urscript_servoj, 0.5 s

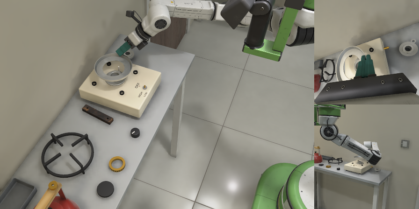R joints 55 59 -79 92 -125 57 38, 949 23 152, 63 31 -72, 3 -93 -37, 2. Torso joints 517. Base. Camera 402 950 1109, 24 -59 -77, -92 -39 1
servoj([0.9582, 1.0338, -1.3706, 1.6123, -2.1867, 0.9955, 0.6667])
rq_move(249)
set_torso([0.517])
set_base([0.000, 0.000, 0.0000])

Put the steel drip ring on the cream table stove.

servoj([0.9666, 0.9968, -1.3896, 1.5713, -2.1820, 0.9510, 0.6258])
rq_move(255)
set_base([0.000, 0.000, -0.0001])
